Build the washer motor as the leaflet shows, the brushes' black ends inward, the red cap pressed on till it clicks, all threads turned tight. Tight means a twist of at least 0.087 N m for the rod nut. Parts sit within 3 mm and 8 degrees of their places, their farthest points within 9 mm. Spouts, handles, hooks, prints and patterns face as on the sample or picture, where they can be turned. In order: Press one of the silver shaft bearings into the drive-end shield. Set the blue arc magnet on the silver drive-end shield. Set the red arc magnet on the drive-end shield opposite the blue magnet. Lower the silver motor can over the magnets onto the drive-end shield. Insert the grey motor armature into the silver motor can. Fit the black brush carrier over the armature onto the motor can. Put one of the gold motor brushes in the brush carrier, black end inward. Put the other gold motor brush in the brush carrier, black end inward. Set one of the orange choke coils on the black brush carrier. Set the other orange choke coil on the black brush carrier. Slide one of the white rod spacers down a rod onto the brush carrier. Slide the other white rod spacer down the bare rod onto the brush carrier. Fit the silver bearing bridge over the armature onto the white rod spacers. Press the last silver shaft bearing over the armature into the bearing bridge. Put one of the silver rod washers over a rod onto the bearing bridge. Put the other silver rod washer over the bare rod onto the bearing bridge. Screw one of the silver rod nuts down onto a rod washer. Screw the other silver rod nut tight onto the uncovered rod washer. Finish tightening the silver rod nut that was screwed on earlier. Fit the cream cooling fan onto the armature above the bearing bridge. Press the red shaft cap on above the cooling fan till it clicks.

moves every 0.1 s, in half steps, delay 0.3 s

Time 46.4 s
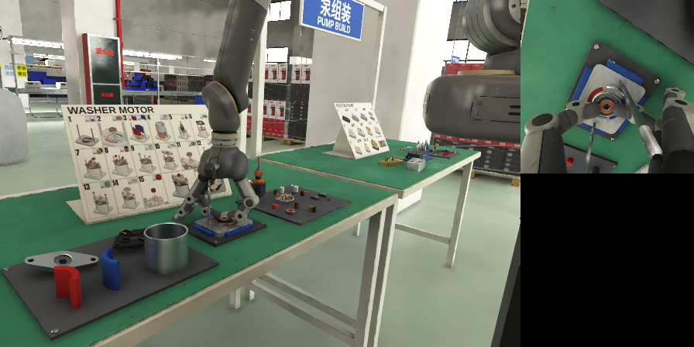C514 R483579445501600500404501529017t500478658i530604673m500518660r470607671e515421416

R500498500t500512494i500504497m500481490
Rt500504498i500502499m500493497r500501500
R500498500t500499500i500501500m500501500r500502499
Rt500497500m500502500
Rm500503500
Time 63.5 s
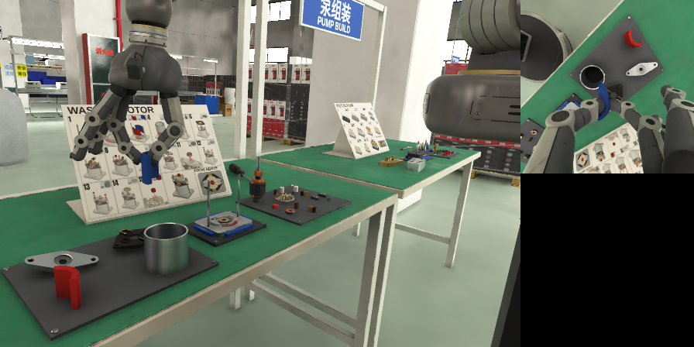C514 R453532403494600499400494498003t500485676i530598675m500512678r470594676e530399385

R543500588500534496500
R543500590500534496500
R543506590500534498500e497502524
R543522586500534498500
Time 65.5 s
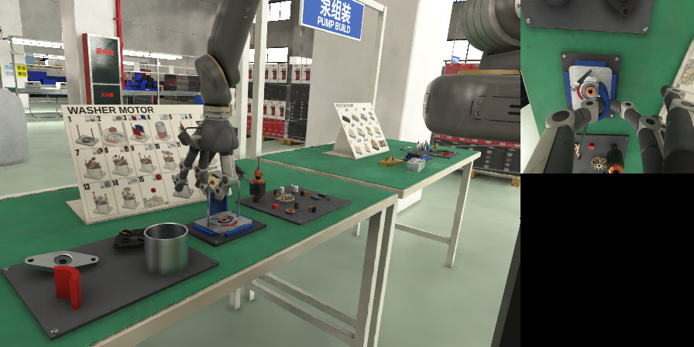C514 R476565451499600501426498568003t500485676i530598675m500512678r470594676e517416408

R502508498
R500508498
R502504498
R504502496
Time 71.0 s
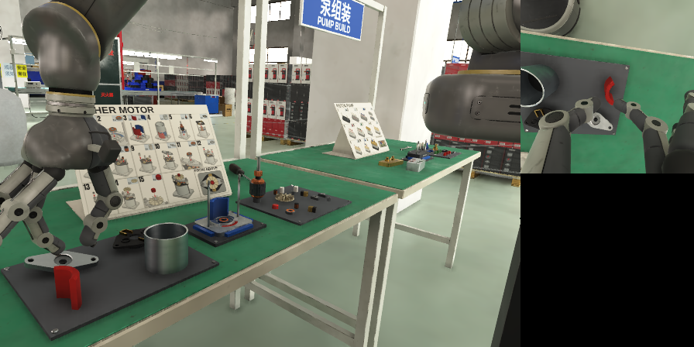C514 R434560369496600493440492421022t500476676i530625657m500521678r470625657e511425381

hold
hold
hold
R500508500
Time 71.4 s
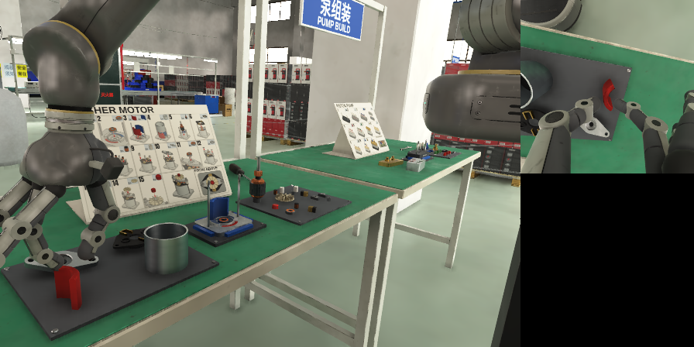C514 R434564368495600493443492418022t500476676i530625657m500521678r470625657e509428382

R500516500
R500522500500502500500
R500524500
R500522500
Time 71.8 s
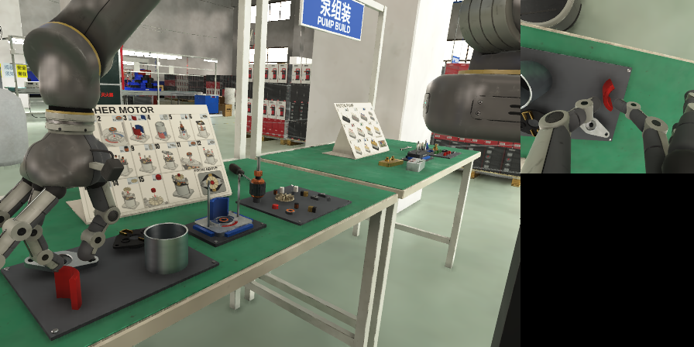C514 R434565368495600493443492418022t500476676i530625657m500521678r470625657e509429382

R500518500
R500512500
R500508500
R500504500
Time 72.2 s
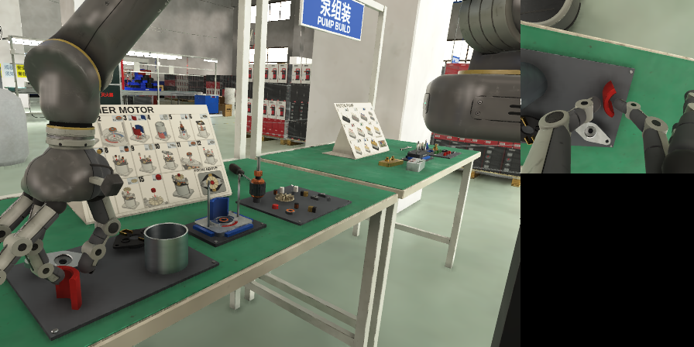C514 R433570368495600493443492419022t500476676i530625657m500521678r470625657e508432381

hold
hold
Rt500505500m500495500
Rt500506500
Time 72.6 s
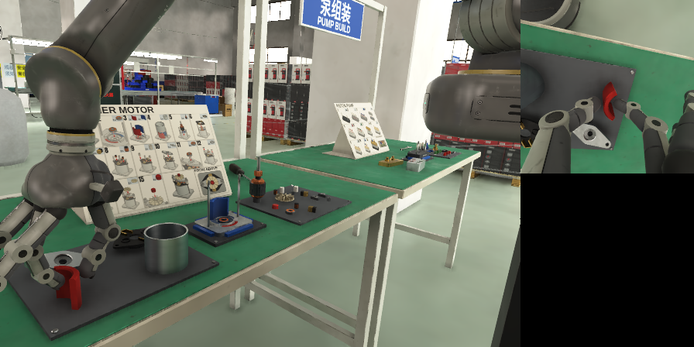C514 R433571368495600493443492419022t500476676i530625657m500521678r470625657e507434381

Rm500494500
Rt500506500m500494500
Rt500501500m500494500
Rm500494500
Rt500502499m500498499
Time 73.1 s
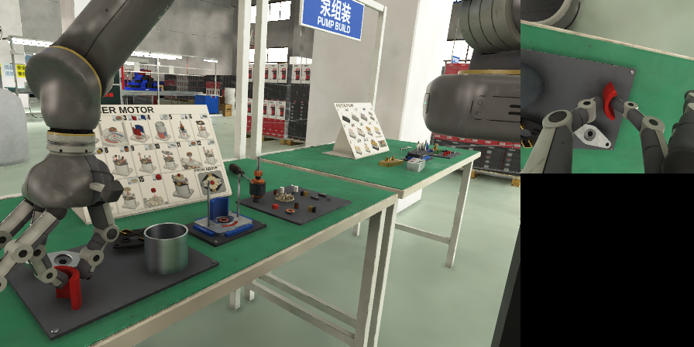C514 R433571368495600493443492419012t500481676i530625657m500516678r470625657e507434381

Rt500508497i500497503m500491496r500497503
Rt500514495i500493506m500484492r500493506
Rt500516493i500493506m500479490
Ri500492506r500493506
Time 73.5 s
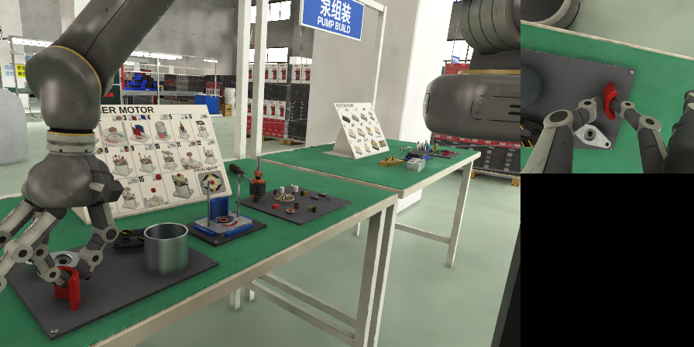C514 R433571368495600493443492419007t500482676i530625657m500513679r470625657e507434381

Ri500492506m500479490r500492506
Rt500514494i500492506r500492506
Ri500492505r500492506
Ri500492505r500492505
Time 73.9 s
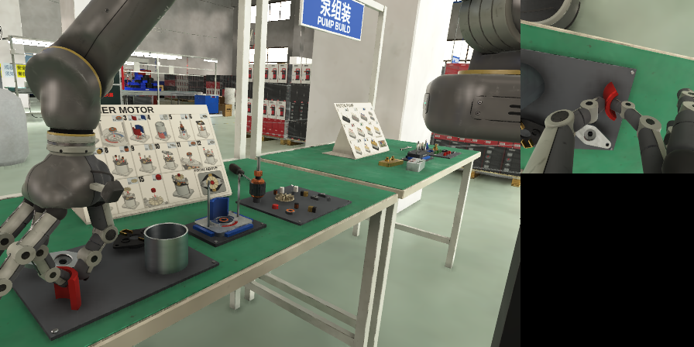C514 R433571368495600493443492419004t500485675i530616664m500512678r470618663e507434381

Ri500492505
Ri500492505r500497502
Ri500492504r500496502
hold
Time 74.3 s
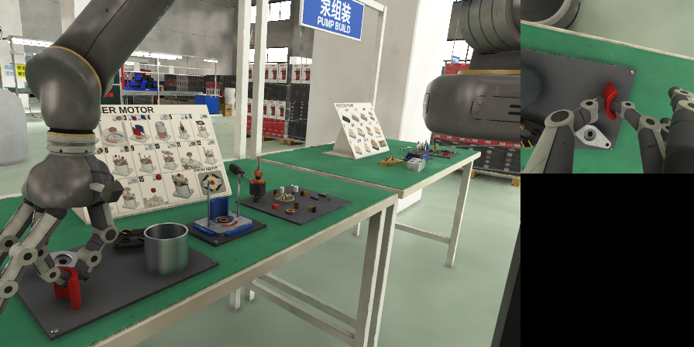C514 R433571368495600493443492419004t500485675i530607670m500512678r470608670e507434381

hold
R500492500i500496502r500497502
R502482502498502500500r500496502
R502464502498508500500e512474493
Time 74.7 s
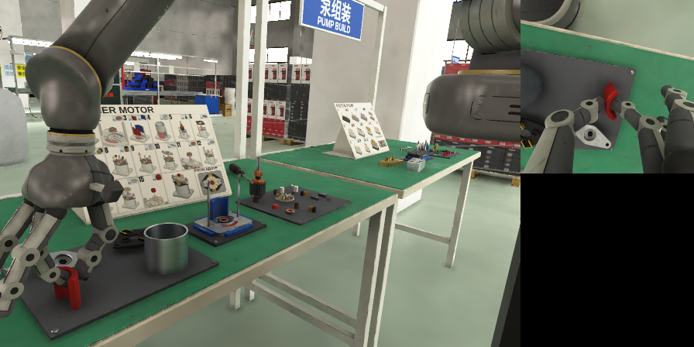C514 R433571368495600493443492419004t500485675i530598675m500512678r470602673e507434381

R504448506500516500500r500499500
R511432513502524500500r500499500
R521424525500530500500r500498501
R528428538500532500500
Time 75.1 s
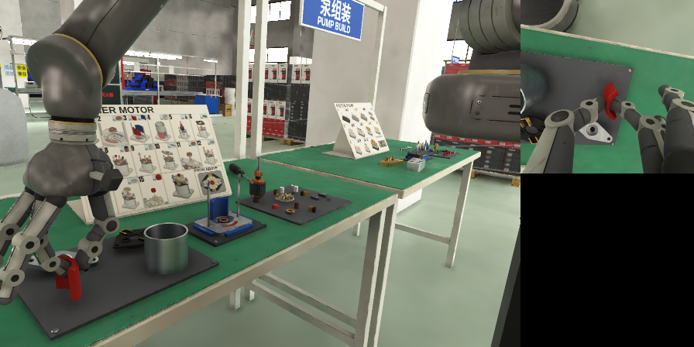C514 R434566369495600493439491421004t500485675i530595677m500512678r470598675e508431381

R537440548500534498500r500497501
R541454552500534498500
R543464556500534498500
R545474559500536498500
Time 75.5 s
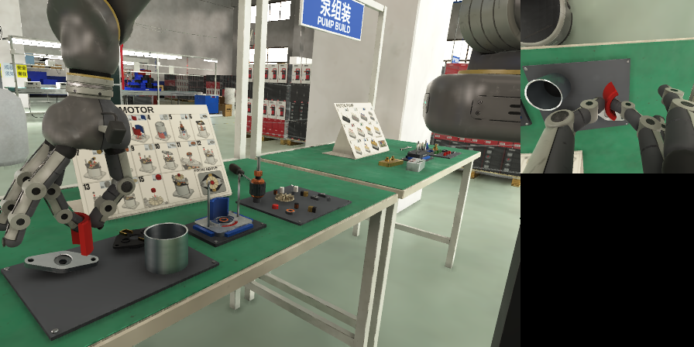C514 R439551375493600494423491437004t500485675i530595677m500512678r470597676e516417381

R547480557500536498500
R545486557502534500500
R545490557502534500500
R545492559500534498500
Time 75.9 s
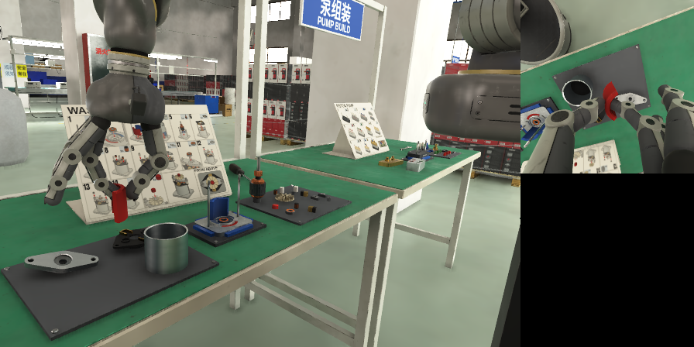C514 R448544387492600496408491461004t500485675i530595677m500512678r470595676e523406384

R545494559500534498500
R545498557500534500500
R545500556500536500500
R545502557500536498500e510490503
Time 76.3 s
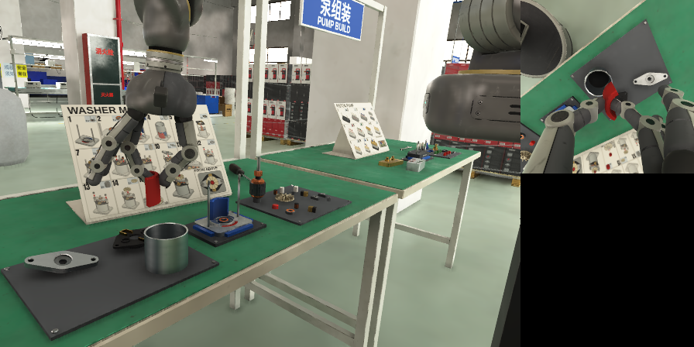C514 R458542400491600498401491486004t500485675i530595677m500512678r470595676e529400386

R545504559502534498500
R545508557502534498500
R547510559500534500500
R548514561500534500500
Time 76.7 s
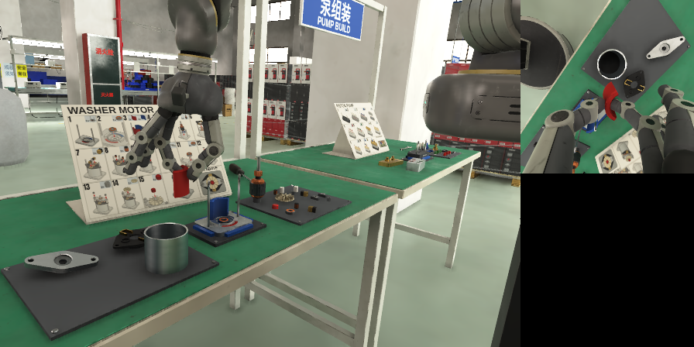C514 R468542413492600501401492513004t500485675i530595677m500512678r470595676e532397389

R548520561500534500500
R547532559500534500500
R545542557502534500500
R537552548502532498500
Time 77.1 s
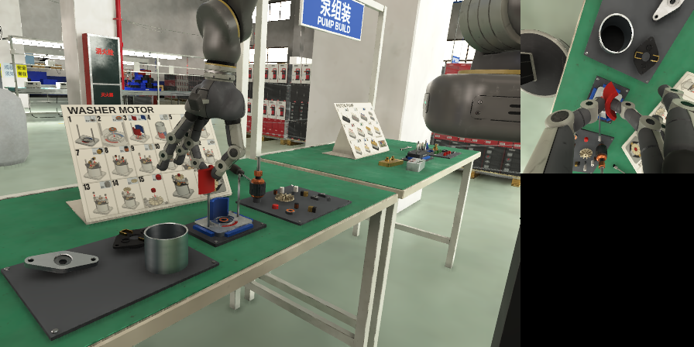C514 R479545427492600503408492539004t500485675i530595677m500512678r470595676e533396393

R528560532500528498500
R515558517500520500500t500513495m500478489r500499500
R506548506500512502500
R502532500
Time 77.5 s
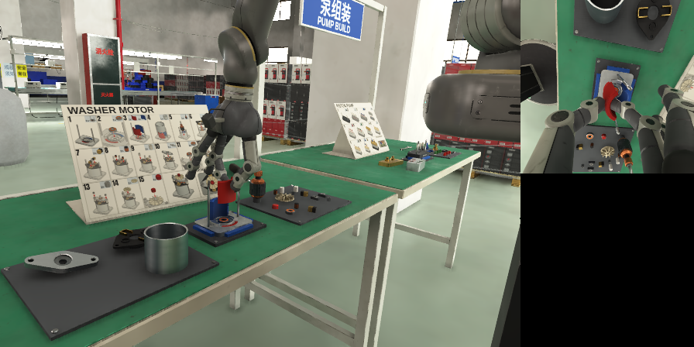C514 R488555438494600505421492561004t500485675i530595677m500512678r470595676e529400400

R500518500502502500500
hold
hold
R500498500
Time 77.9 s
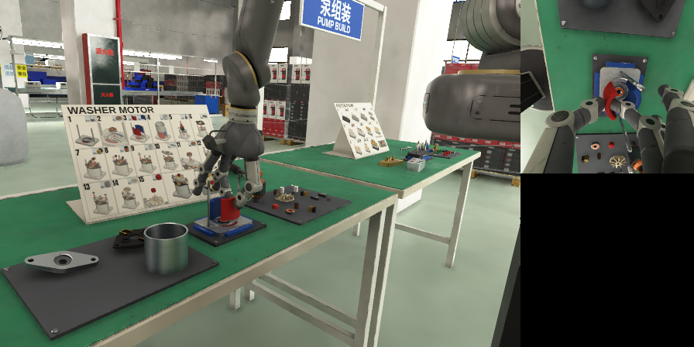C514 R489565439494600505426492567004t500485676i530595677m500512678r470594676e523406406

hold
hold
R502502498498502502500
R504506496498504502500
